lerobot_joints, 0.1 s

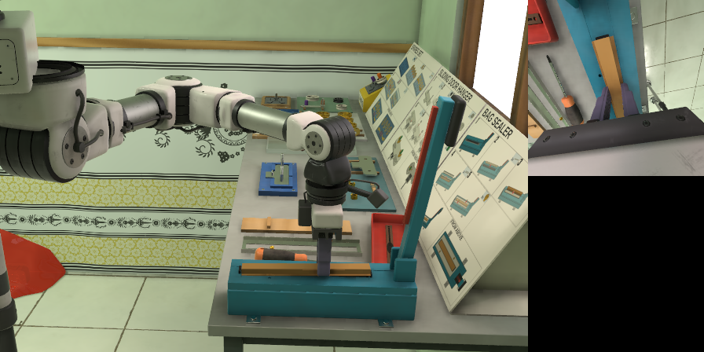R joints -55 87 91 119 93 90 -46, 668 -31 900, 0 0 -100, -30 -95 0, 19. Torso joints 660. Base. Camera 311 -921 1423, 25 90 -36, 96 -27 1
{"j1.pos": -55.3, "j2.pos": 87.0, "j3.pos": 90.8, "j4.pos": 118.5, "j5.pos": 93.1, "j6.pos": 90.5, "j7.pos": -45.8, "grip.pos": 18, "t1.pos": 659.7, "forward.pos": 0.0, "left.pos": 0.0, "turn_left.pos": 0.0}

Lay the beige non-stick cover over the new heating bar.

{"j1.pos": -55.1, "j2.pos": 86.9, "j3.pos": 91.1, "j4.pos": 118.1, "j5.pos": 93.0, "j6.pos": 90.4, "j7.pos": -45.3, "grip.pos": 13, "t1.pos": 659.7, "forward.pos": -0.1, "left.pos": 0.0, "turn_left.pos": 0.0}
